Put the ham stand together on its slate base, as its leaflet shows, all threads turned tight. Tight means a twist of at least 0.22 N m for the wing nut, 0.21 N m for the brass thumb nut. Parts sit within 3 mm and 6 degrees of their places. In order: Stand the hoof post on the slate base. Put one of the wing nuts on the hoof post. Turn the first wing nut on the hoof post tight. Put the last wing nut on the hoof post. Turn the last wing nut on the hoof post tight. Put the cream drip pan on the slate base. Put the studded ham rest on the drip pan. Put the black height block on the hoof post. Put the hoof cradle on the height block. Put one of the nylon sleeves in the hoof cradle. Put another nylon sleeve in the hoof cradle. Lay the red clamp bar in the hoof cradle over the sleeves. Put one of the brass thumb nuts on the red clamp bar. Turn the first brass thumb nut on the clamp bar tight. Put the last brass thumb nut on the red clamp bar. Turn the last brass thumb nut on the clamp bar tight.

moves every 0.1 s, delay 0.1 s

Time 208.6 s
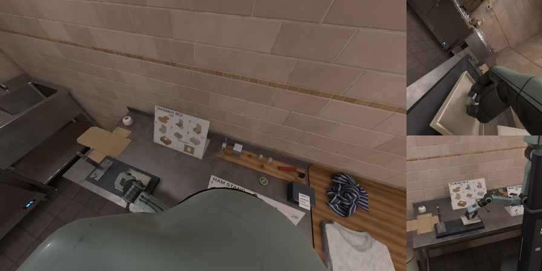C553 R394705315498593535408485535018t518535648i530573650m506570649r487552567e498666246 E524553

R500505500
R500505500
R500505500
R500505500
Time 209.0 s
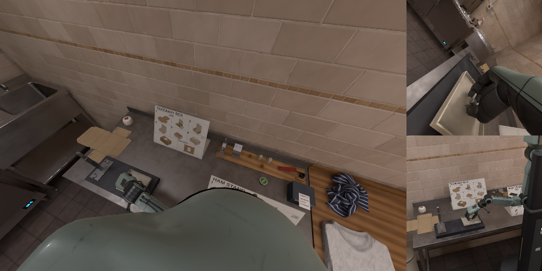C553 R394708315498593535408485535018t518535648i530573650m506570649r487552567e499666246 E524553

R501505500
R501504500
R500504500
R500505501
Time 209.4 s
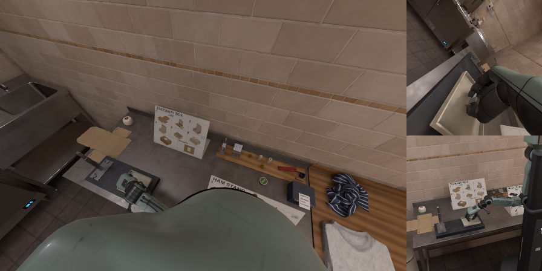C553 R394710315498593535408485535018t518535648i530573650m506570649r487552567e499666245 E524553

R500505501
R500505500
R501506500
R501506500
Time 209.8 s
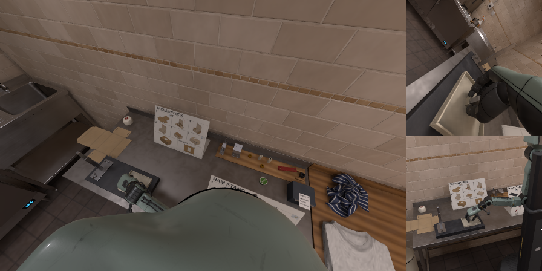C553 R394712315498593536408485535018t518535648i530573650m506570649r487552567e499666246 E524553

R500504500
R500500500
hold
hold
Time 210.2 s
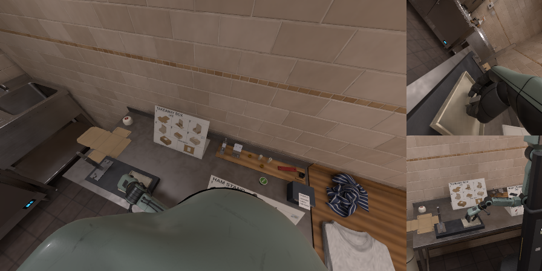C553 R394713315498593536408485535018t518535648i530573650m506570649r487552567e499666245 E524553

hold
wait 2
Rt503529491i497482493
Rt501514497i499492498m501493497
Rt500499500i501500500m500501500
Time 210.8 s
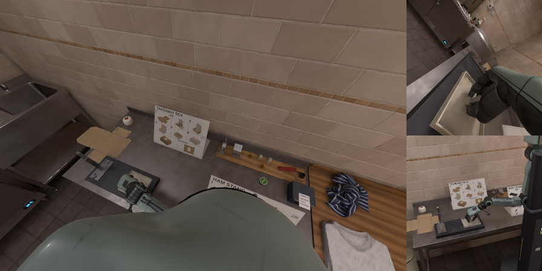C553 R394713315498593536408485535018t518534648i530573650m506570649r487552567e499666245 E524553

Ri500501500
Rm499501500
Rt500499500i499500500m500502500
Rt500498500i500501500m500503500
Rt500495500i500506499m500507500r500499502
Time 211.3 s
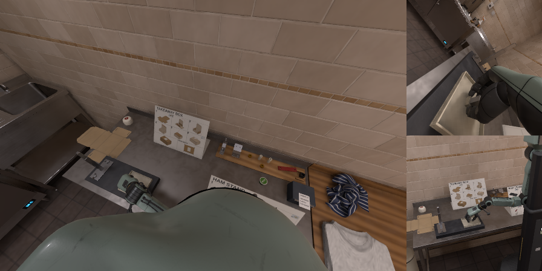C553 R394712315498593535408485535022t518533648i530575651m506572649r487552567e499666245 E524553

Rt501491500i500511499m501511501r500498506
Rt502487500i500512499m501513500r500497508
Rt502484500i500511500m501513500r500498508
Rt503481500i500510500m501512500r500499506
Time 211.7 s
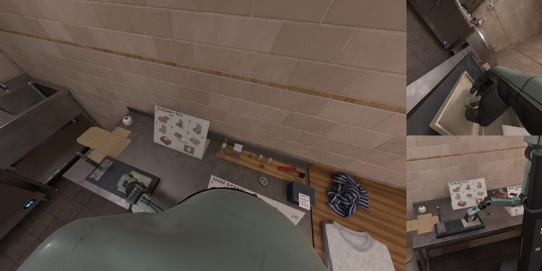C553 R393712315498593536408485535042t518525648i530587650m507584650r487549574e499666245 E524553

Rt503479499i500510500m501512500r500500504
R501502500t503478499i500511500m501511500
Rt503478498i500511500m500511500
Rt503479498i500511500m500511500r500500501
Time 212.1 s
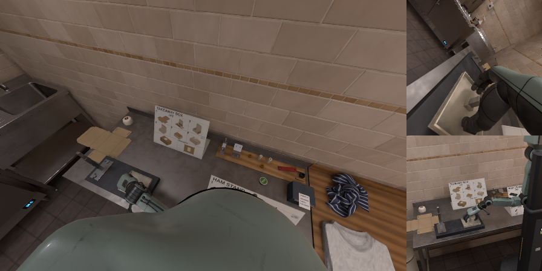C553 R393712315498593536408485535075t519505647i530600650m508599650r487549579e498666246 E524553

Rt505482498i500510500m500511500
hold
Rt505495500
Rt504499501
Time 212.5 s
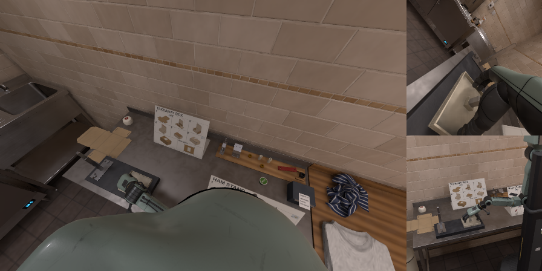C553 R393712315499594535407485535105t519487646i530611650m508611650r487549580e498666246 E524553

Rt504502501
R501495500t504504501
R501485500t503506501
R500475501t499508502
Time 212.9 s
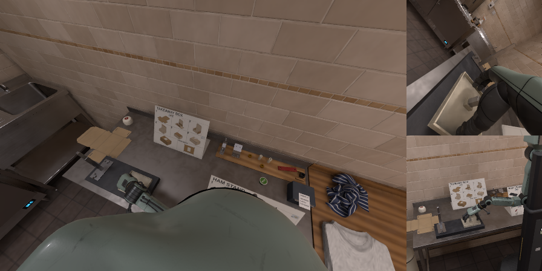C553 R394710315499594535408485535103t523489647i530611650m508612650r487549580e498666246 E524553

R500469500t497509501
R505466505499500500500t497508501
R511465513
R519466523499499500500
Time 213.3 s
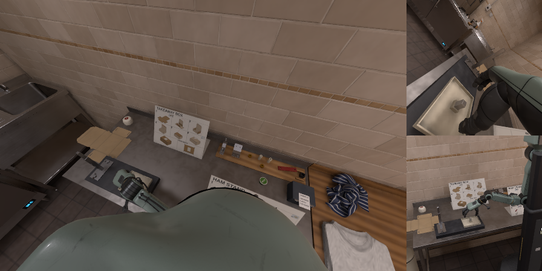C553 R395696317498594535408485535093t520499648i530611650m508612650r487549580e498666246 E524553

R526471531498499499500
R530474536498499499500
R530475538499498500500
R529475538499497500500
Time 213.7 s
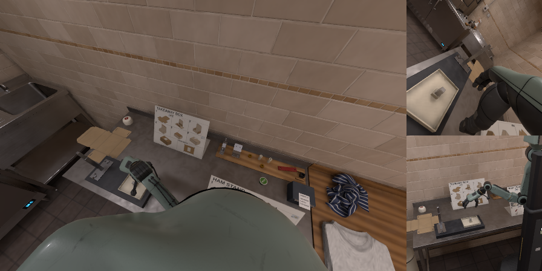C553 R407684330497594533407486533092t520500649i530611650m508612650r487549580e496666250 E524553

R529475538
R529475538500498499500
R528475538499497499500
R528475538499497498500
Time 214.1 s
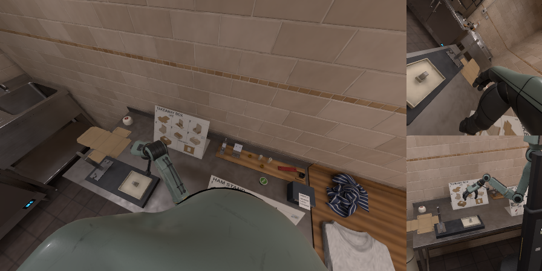C553 R420672347495595532405486529092t520500649i530611650m508612650r487549580e493664260 E524553

R529475538498498497500
R529476538498498497500
R530476537498498497500
R532477536498499496500
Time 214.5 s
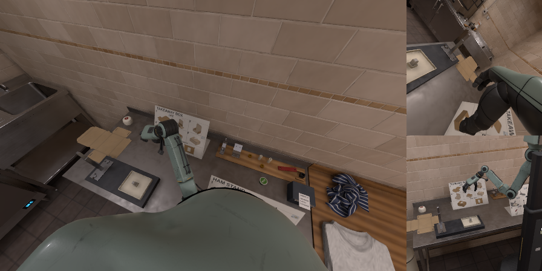C553 R433662363497596529404489525092t520500649i530611650m508612650r487549580e491659277 E524553

R534479535498499496500
R536480533498499497500
R538481532498500497500
R540484530498500497500
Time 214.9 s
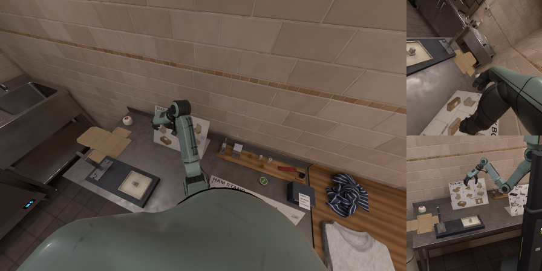C553 R448652378501597526403495524092t520500649i530611650m508612650r487549580e493652294 E524553

R542486528498500497500
R545488526498500498500
R547491522498501499500
R550494518498501500500
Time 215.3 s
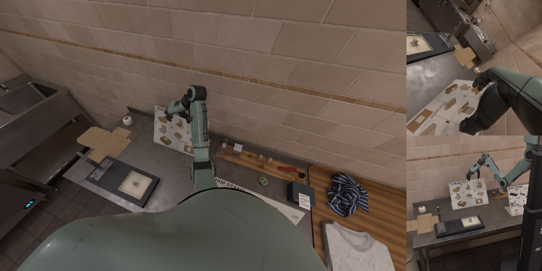C553 R468647390504597522403499523092t520500649i530611650m508612650r487549580e500643306 E524553

R551496515498501501500
R552500511498501502500
R553503507498502503500
R553507503498502503500
